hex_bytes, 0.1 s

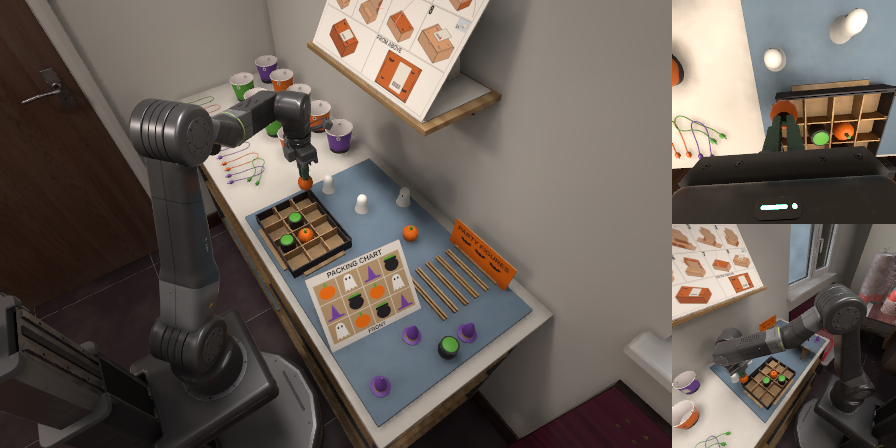R -127 747 801, 0 100 1, 54 1 -84, 7. Base. Camera 883, -3 78 63, 100 4 0

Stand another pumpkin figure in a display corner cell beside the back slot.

7CA81F849800800800F61800800800
